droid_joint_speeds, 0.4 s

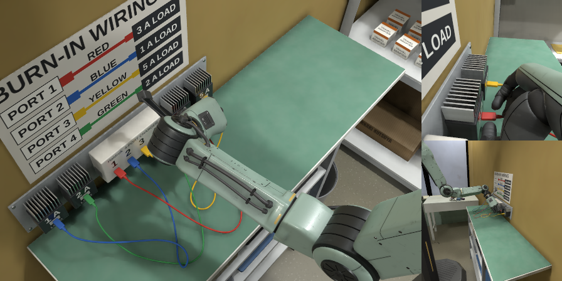R joints 47 15 80 -44 -82 122, 355 -531 75, 23 -48 -85, -92 -39 -2, 12, tips 23 34 129, 23 79 130, 8 53 89, -13 48 80. Torso joints 790. Base. Camera 443 101 928, -12 -55 -82, -98 21 0

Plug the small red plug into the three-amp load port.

[-0.02, -0.15, 0.37, 0.01, -0.17, -0.14, 0.89, 0.000, 0.000, 0.000, 0.000, 0.000, 0.000, 0.000, 0.000, 0.000, 0.000, 0.000, 0.000, 0.000, 0.000, 0.000, 0.000]
